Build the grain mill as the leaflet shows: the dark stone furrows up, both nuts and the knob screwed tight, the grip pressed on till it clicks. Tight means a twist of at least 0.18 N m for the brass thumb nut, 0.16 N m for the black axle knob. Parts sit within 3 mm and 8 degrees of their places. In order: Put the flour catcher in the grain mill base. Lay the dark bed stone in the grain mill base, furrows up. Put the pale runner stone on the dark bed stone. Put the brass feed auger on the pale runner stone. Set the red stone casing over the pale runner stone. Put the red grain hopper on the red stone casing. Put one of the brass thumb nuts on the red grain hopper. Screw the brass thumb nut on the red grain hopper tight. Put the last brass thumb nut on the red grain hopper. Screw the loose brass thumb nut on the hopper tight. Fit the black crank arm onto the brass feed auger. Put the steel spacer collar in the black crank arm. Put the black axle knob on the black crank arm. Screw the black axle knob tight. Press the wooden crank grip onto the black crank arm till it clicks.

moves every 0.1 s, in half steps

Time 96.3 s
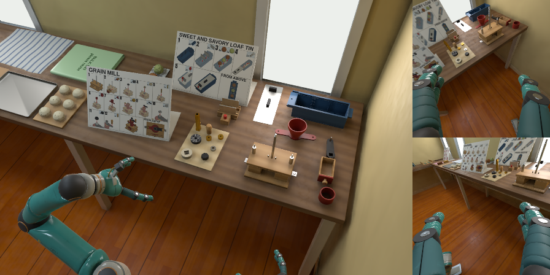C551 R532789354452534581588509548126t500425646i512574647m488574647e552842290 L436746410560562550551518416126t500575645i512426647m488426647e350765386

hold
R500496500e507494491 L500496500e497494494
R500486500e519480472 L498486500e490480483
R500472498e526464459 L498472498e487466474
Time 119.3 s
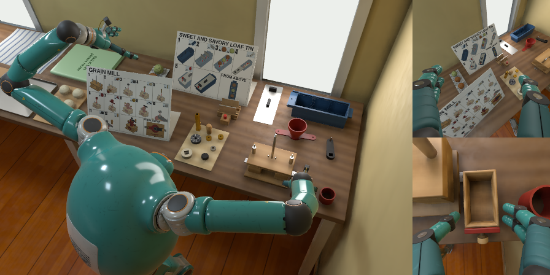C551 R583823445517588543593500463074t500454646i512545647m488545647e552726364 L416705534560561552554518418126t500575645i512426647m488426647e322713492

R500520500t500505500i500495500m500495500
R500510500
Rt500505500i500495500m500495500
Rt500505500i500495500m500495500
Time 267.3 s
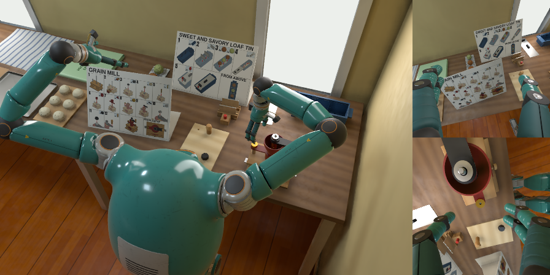C551 R540778486498600499447498415082t500446646i512546647m488545647e586713428 L404705518535561571581519445126t500575645i512426647m488426647e333713443

R450526515502436502500t500508500i500488500m500488500
R450528513502434502500t500509500i500490500m500495500e482512542
R449530511502434500500t500509500i500495500m500495500e477510544
R447530509502436500500t500509500i500496500m500496500e477514544
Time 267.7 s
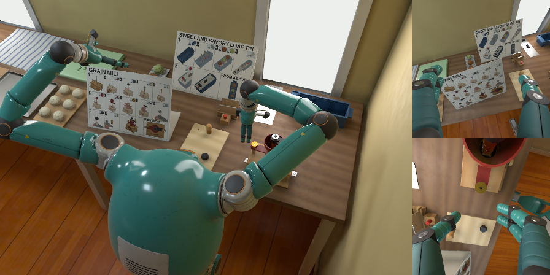C551 R528784489499600499494499400061t500457646i512534647m488535647e581716437 L404705518535561571581519445126t500575645i512426647m488426647e333713443

R447532509500436500500t500510500m500497500e477518544
R445536506500434500500t500502499i500496499m500496499e475520546
R445536506502434502500t500502500i500499500m500499500e473520543
R445538504502436502500t500502500i500499500m500499500
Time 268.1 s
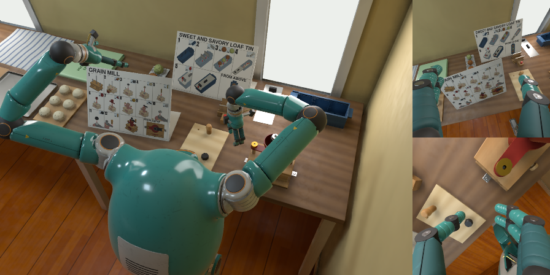C551 R517792491499600499542500409051t500463646i512531646m488531646e576720447 L404705518535561571581518445126t500575645i512426647m488426647e333713443

R443538504502436500500t500507499i500497499m500497499
R441540504502436500500t500503500i500501500m500501500
R441542504500434500500m500501500
R441544504500434500500
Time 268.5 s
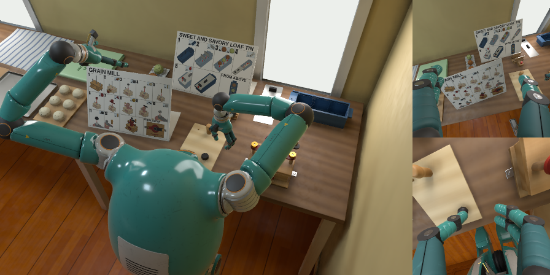C551 R504800492500600500580500440046t500468646i512531646m488531646e568727457 L404705518535561571581519445126t500575645i512426647m488426647e333713443

R439548504500436502500
R439548506500436502500e450530539
R437550506502434500500
R445544504502446500500
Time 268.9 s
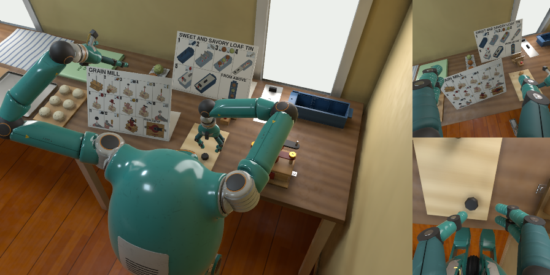C551 R490811493500600500599500485047t500467646i512532647m488531646e557733466 L404705518535561571581519445126t500575645i512426647m488426647e333713442

R470526501500470500500
hold
hold
hold
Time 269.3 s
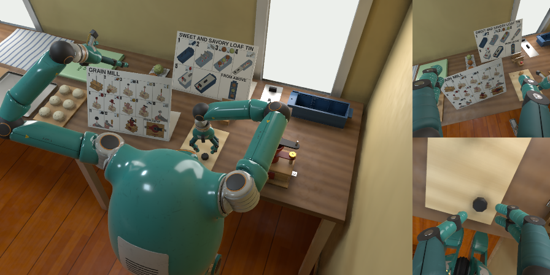C551 R486814493500600500600500499047t500467646i512532647m488531646e553736468 L404705518535561571581518445126t500575645i512426647m488426647e333713443

R498526502
R494548503
R496550502
R498540500t500505500i500496500m500496500
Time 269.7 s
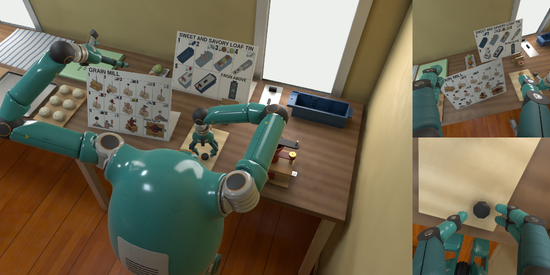C551 R486822493500600499600500498047t500467646i512532647m488531646e552741469 L404705518535561571581518445126t500575645i512426647m488426647e333713443

R500524500i500495500
R500512498t500505500i500495500m500495500
Rt500506500i500495500m500496500
Rt500506500i500495500m500496500
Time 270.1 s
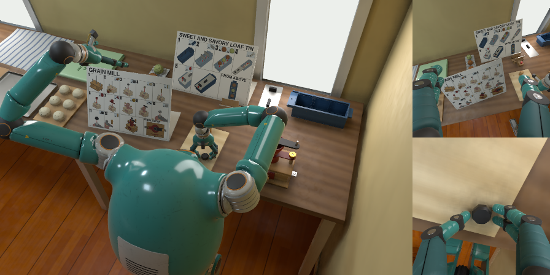C551 R486826493500600500600500498036t500473646i512527647m488526646e552743470 L404705518535561571581518445126t500575645i512426647m488426647e333713443

R500500500t500506500i500495500m500496500
Rt500506500i500495500m500496500
Rt500502499i500499500m500500501
Rt500506498i500496499m500497499
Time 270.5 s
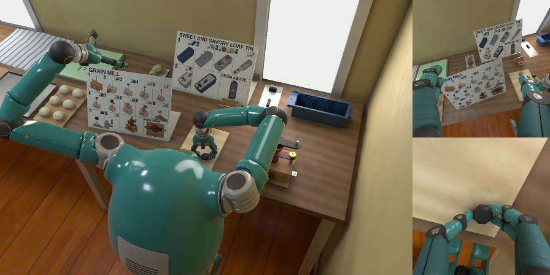C551 R486825493500600500600500498030t500477646i512523647m488525647e552743470 L404705518535561571581518445126t500575645i512426647m488426647e333713443

Rt500511496i500492498m500492498
Rt500513495i500489496m500489496
Rm500490497
R500498500t500513496i500489497m500489497
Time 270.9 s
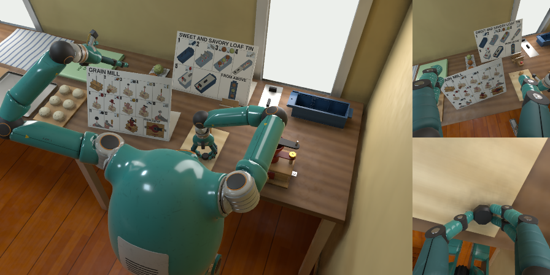C551 R486826493500600500600500498026t500479645i512522646m488523646e552743470 L404705518535561571581518445126t500575645i512426647m488426647e333713443

R500486500
R500472500
R500456500
R500450500
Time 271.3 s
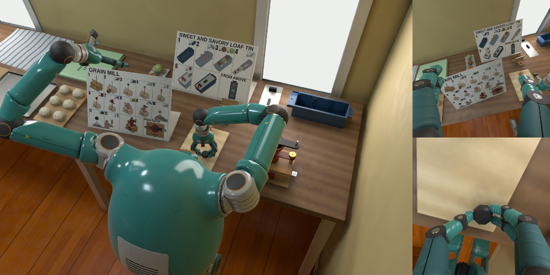C551 R486821493500600500600500498026t500479645i512522646m488523646e553740469 L404705518535561571581518445126t500575645i512426647m488426647e333713443

R500466502
hold
R500498500
hold
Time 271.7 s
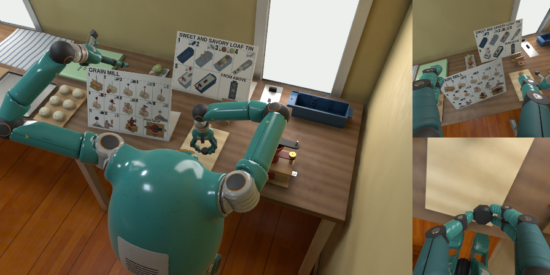C551 R486816493500600500600500498026t500479645i512522646m488523646e553737469 L404705518535561571581518445126t500575645i512426647m488426647e333713443

R504494498500498500500
R531468493500480500500
R557440490500462500500
R572426485500454498500e561446452
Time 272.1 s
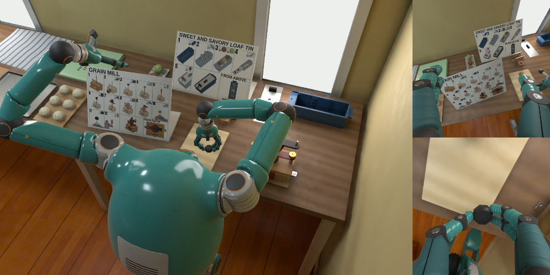C551 R492809492500600500599499513026t500479645i512522646m488523646e559733465 L404705518535561571581518445126t500575645i512426647m488426647e333713443

R574426484500450498500
R574426482500450498500
R575432480498450498500
R576432480498446496500
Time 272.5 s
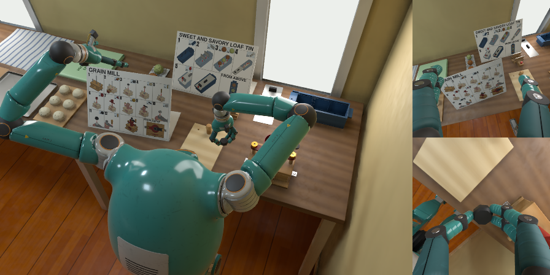C551 R506795488502600502590498544026t500479645i512522646m488523646e572724452 L404705518535561571581518445126t500575645i512426647m488426647e333713442

R578434480498446496500
R580434480498446496500
R580436482498444498500
R582438486498442498500e535480429
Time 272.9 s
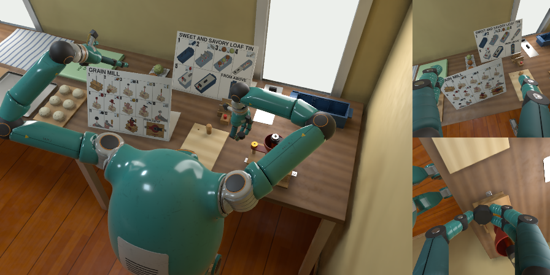C551 R526778484503600503561496579026t500479645i512522646m488523646e583719437 L404705518535561571581518445126t500575645i512426647m488426647e333713442

R586442489498442496500e531484431
R590446489499442494500e527490434
R592452487496440496500e525496434
R596460486496438496500e523502436
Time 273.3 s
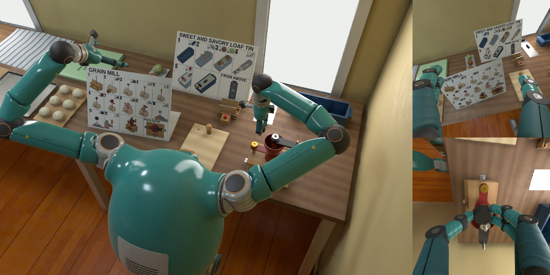C551 R545766481505600504521495598026t500479645i512522646m488523646e589716421 L404705518535561571581518445126t500575645i512426647m488426647e333713442

R592470487498442496500e518502440
R557486492498462496500
R518492498
hold
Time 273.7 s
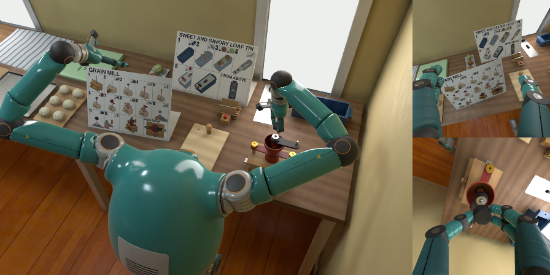C551 R558762479506600505493496600026t500479645i512522646m488523646e592717413 L404705518535561571581519445126t500575645i512426647m488426647e333713442

hold
hold
hold
R500514500
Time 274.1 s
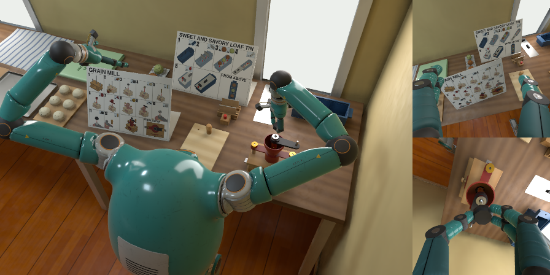C551 R558762479507600505493496600026t500479645i512522646m488523646e592717413 L404705518535561571581518445126t500575645i512426647m488426647e333713443

R498526500
R498532498
R498530498
R500526500
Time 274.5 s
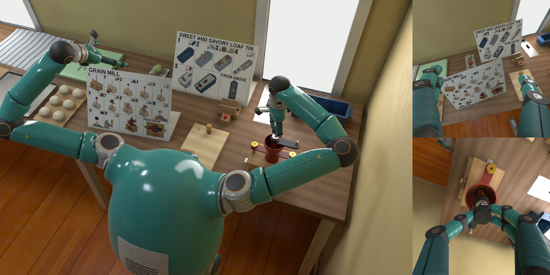C551 R558768479507600505493496600026t500479645i512522646m488523646e593719413 L404705518535561571581518445126t500575645i512426647m488426647e333713443

R500522500
R500520500
R500518500
hold
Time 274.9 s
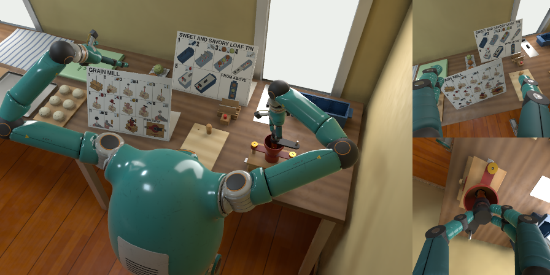C551 R558773479507600505493496600026t500479645i512522646m488523646e593720413 L404705518535561571581518445126t500575645i512426647m488426647e333713443

hold
hold
R500504500500544500500
R500504500500588500500
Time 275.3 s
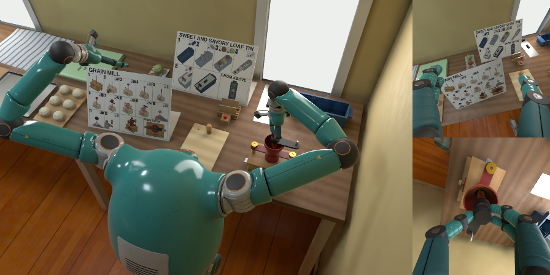C551 R558773479507600505497495600026t500479645i512522646m488523646e593720414 L404705518535561571581518445126t500575645i512426647m488426647e333713443

R500502500500604500500e492490515
R500502500498598500500
R500504500498562500500
R500502498500524500500
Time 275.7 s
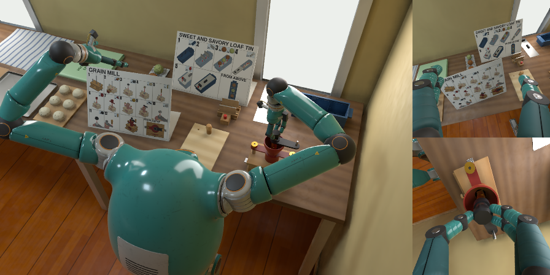C551 R557773479508600499562496578026t500479645i512522646m488523646e592719416 L404705518535561571581518445126t500575645i512426647m488426647e333713442

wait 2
Rt500509497i500493498m500492498
Rt500503499i500497499m500497499
R502500498t500499500i500501500m500501500
Rt500498500i500502500m500502500
R504500502496500504500t500497500i500503500m500503500
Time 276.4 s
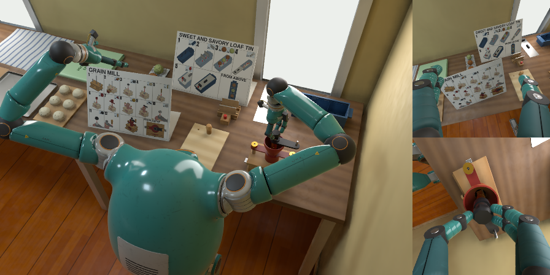C551 R558773479507600499566496575031t500477646i512524647m488525646e592719416 L404705518535561571581518445126t500575645i512426647m488426647e333713442

R506502505493500509500t500496500i500504500m500504500
R507504507493500511500t500486500i500512500m500511500
R505504507493500511500t500476499i500518500m500518500
R505502507493500511500t500481499m500513500
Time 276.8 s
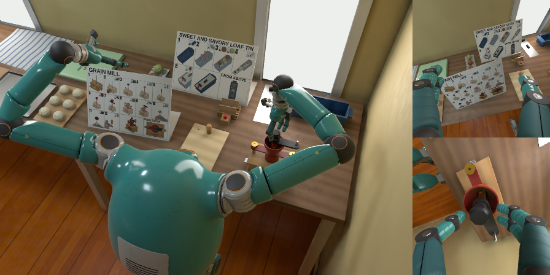C551 R559773480499600493566506575062t500459646i512538647m488539647e592720418 L404705518535561571581518445126t500575645i512426647m488426647e333713442

R505502507493500511500t500492500
R507504507493500511500i500503500
R505504507493500511500
R505504507493500511500
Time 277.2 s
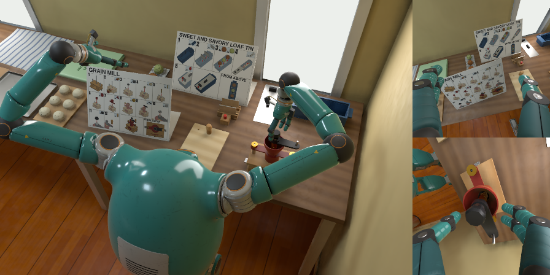C551 R560774481492599488565514575070t500455646i512543647m488542646e592722419 L404705518535561571581518445126t500575645i512426647m488426647e333713442

R507504509493500511500
R511502511495502508500
R510500515
R502500524
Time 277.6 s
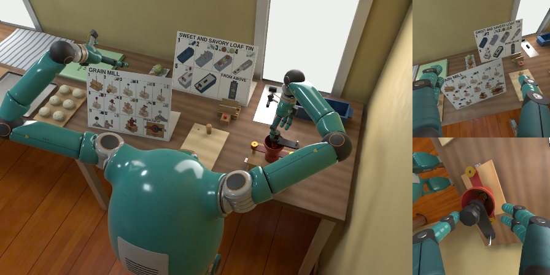C551 R562774484486598484565521573073t500453646i512543647m488542646e591723422 L404705518535561571581519445126t500575645i512426647m488426647e333713442

R491500533t500502500
R496500538t500505500
R508502537t500507500
R523502531500500498500t500508500e490496521
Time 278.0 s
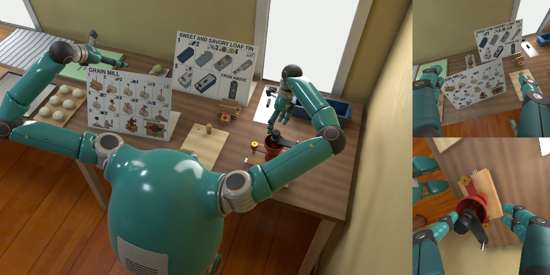C551 R561774491486598484565521573075t500451646i512543647m488542646e589724428 L403705518535561571581518445126t500575645i512426647m488426647e333713442

R534502520t500509499
R542502502t500510499
R544504484t500507499
R539504470t500503500
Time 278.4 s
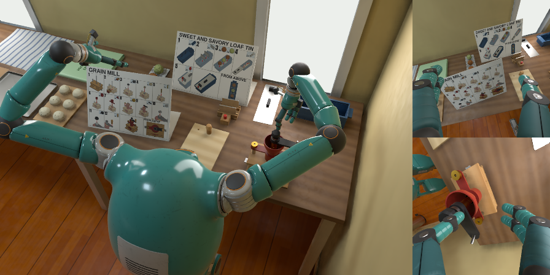C551 R569775492486598484565521573063t500462644i512543647m488542646e589724429 L404705519535561571581518445126t500575645i512426647m488426647e333713443

R522502464t500498501
R504500464t500496501
R491500467t500494501
R477500471t500491501
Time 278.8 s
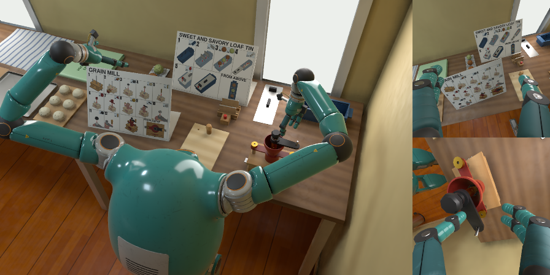C551 R570775484487598485565520573061t500465645i512543647m488542646e592724421 L404705518535561571581518445126t500575645i512426647m488426647e333713442

R466500480t500489501
R456500497t500487501
R452500515t500489501
R463498530t500495500
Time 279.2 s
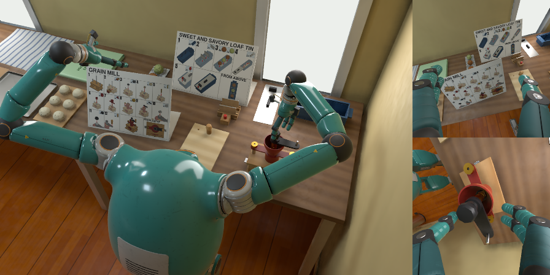C551 R562775484487598484564520574075t500450646i512543647m488542646e592723421 L404705518535561571581518445126t500575645i512426647m488426647e333713442

R478500536t500499500
R494500536t500502500
R507500533t500504500
R521500526t500506500
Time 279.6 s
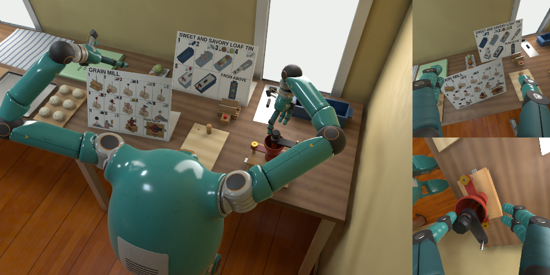C551 R561775491486598484565521573078t500448646i512543647m488542646e589724429 L404705518535561571581518445126t500575645i512426647m488426647e333713442

R532502519500500500500t500509500
R540504504t500511500
R546504487t500511500e508496481
R546506467t500510500e513494467
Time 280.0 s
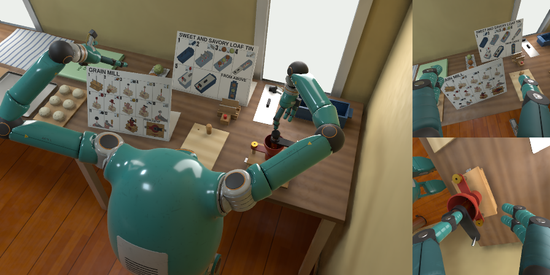C551 R566774494486598485566521572068t500458645i512543647m488542646e589724429 L403705519535561571581518445126t500575645i512426647m488426647e333713442

R533508455t500503500
R508502459t500498500
R492500465t500496500
R477500473t500493500
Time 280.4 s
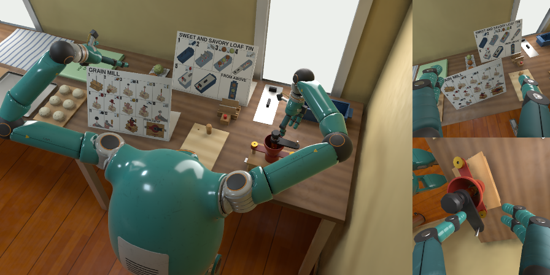C551 R570775484487598484565520573060t500466644i512543647m488542646e592724421 L404705518535561571581518445126t500575645i512426647m488426647e333713443

R466500480t500490501
R456500495t500487501
R450500513t500486501
R459498530t500493500
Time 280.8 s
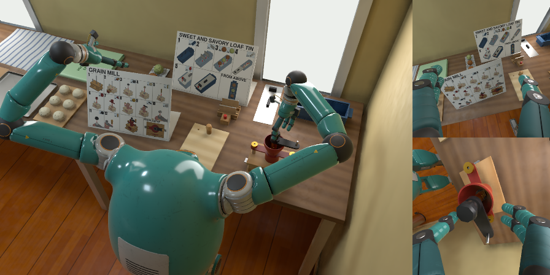C551 R562775484487598484564521574075t500451645i512543647m488542646e592723421 L404705518535561571581519445126t500575645i512426647m488426647e333713443

R476498538
R494500538t500501500
R509502533t500503500
R521502526t500505500
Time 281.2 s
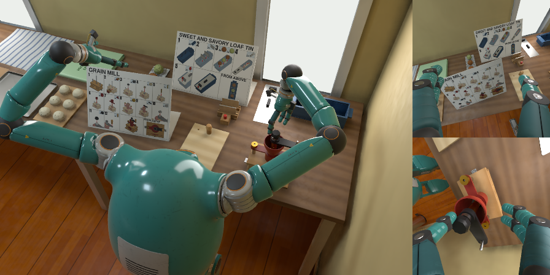C551 R561775491486598484564521574078t500447645i512543647m488542646e589724429 L404705518535561571581519445126t500575645i512426647m488426647e333713443

R530502517t500508501
R540504502t500510501
R546504487t500511501e508496481
R547506469t500511500e511492469
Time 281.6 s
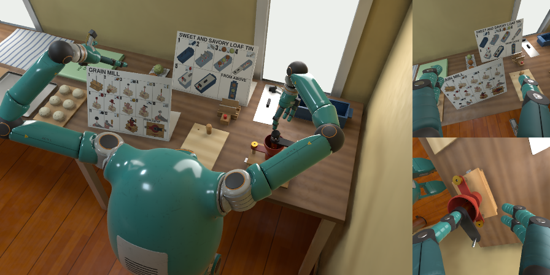C551 R567774493486598484566521572066t500460646i512543647m488542646e589724430 L403705519535561571581518445126t500575645i512426647m488426647e333713443

R539510452t500506500
R511504455t500499500
R490502463t500497500
R476498475t500494500
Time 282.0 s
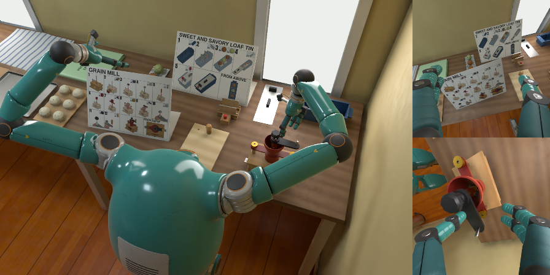C551 R570775484487598484565520573060t500465645i512543647m488542646e592723421 L404705518535561571581518445126t500575645i512426647m488426647e333713442

R465500484t500491500
R456500497t500489501
R452498513t500488501
R459496530t500493500
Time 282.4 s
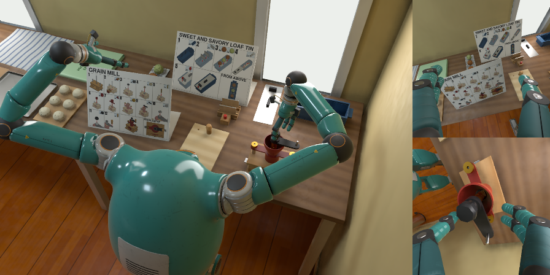C551 R562775484487598484564521574074t500451646i512543647m488542646e592723421 L404705518535561571581519445126t500575645i512426647m488426647e333713442

R476498538t500499500
R494502538t500502500
R509502533t500504500
R521500526t500506500
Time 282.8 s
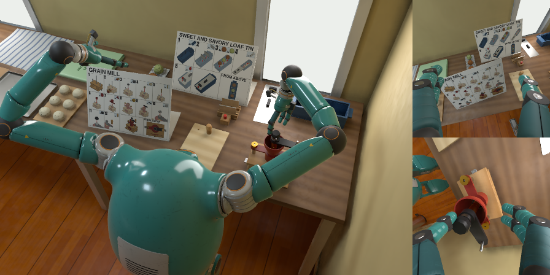C551 R561775491486598484564521574078t500448645i512543647m488542646e589724429 L404705518535561571581519445126t500575645i512426647m488426647e333713442

R532500519t500508500
R542502504t500510500
R546506487t500510500
R546506467t500509500
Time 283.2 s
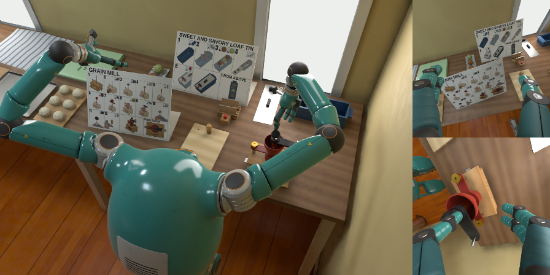C551 R566774494486598485566521572067t500459645i512543647m488542646e589724429 L403705519535561571581518445126t500575645i512426647m488426647e333713442

R532508459t500502500
R513500473t500498500
Rt500497500
Rt500495501
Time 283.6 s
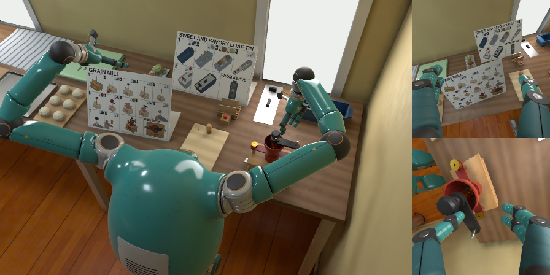C551 R571775488487598484565521573064t500462645i512543647m488542646e591725424 L404705518535561571581518445126t500575645i512426647m488426647e333713442

Rt500494501
R496500498t500493501
R491500485t500493500
R485500472t500492500
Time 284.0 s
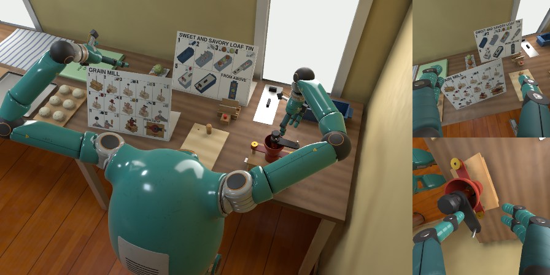C551 R571775486487598484564521574064t500462645i512543647m488542646e591725423 L404705518535561571581519445126t500575645i512426647m488426647e333713442

R475500471
R464500482t500489500e501490488
R456498497t500490500
R456498514t500493500
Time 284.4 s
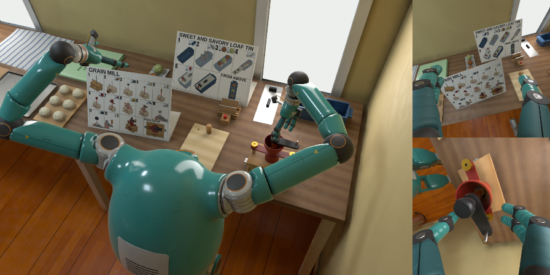C551 R564775483487598484564521574075t500450645i512543647m488542646e592723420 L404705518535561571581519445126t500575645i512426647m488426647e333713443

R467500527t500498500
R481502532t500501500
R495500534t500503500
R507500533t500505500
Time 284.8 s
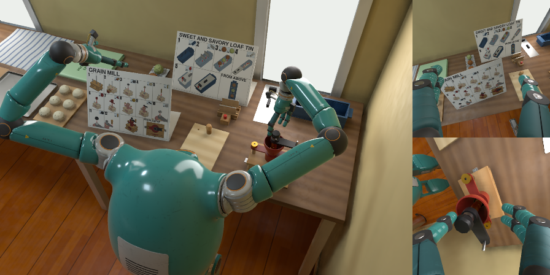C551 R560775489486598484564521574077t500448645i512543647m488542646e589724427 L404705518535561571581519445126t500575645i512426647m488426647e333713443

R521500526t500507500
R532502517t500509500
R540504504t500510500
R545502491t500511500
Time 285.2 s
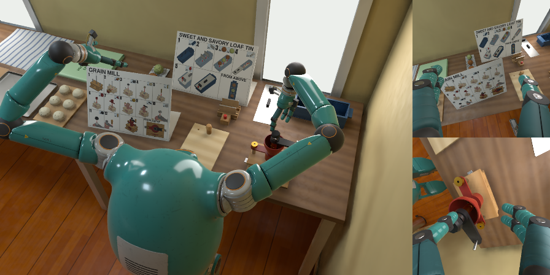C551 R564775495485598485566521573073t500453645i512543647m488542646e588724430 L403705519535561571581518445126t500575645i512426647m488426647e333713442

R544490486t500511500
R524480486
R490480481t500499500
R466492464t500504500i500496500m500496500
